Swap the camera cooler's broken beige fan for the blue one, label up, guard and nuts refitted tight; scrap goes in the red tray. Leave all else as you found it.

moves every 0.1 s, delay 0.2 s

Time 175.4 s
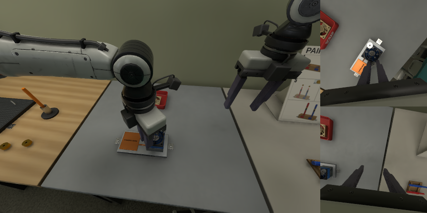C546 R567574321500600500599500489074e623525275 L489592299500600500552500414019e415520292 E496546

L501498500
hold
L501497500500501500500
hold
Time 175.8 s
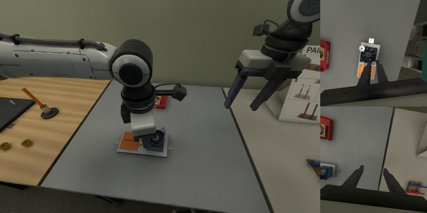C546 R567574321500600500599500489074e623525274 L489592299500600500520500402018e415520292 E496546

hold
L501497499500500499532
hold
hold
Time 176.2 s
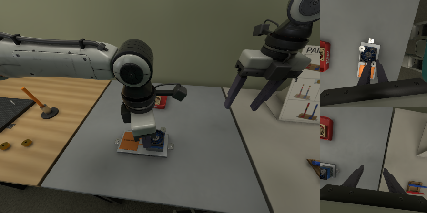C546 R567574321500600500599500489074e623525274 L489592299499600500519500402018e415520292 E496546

hold
hold
L500500500
hold
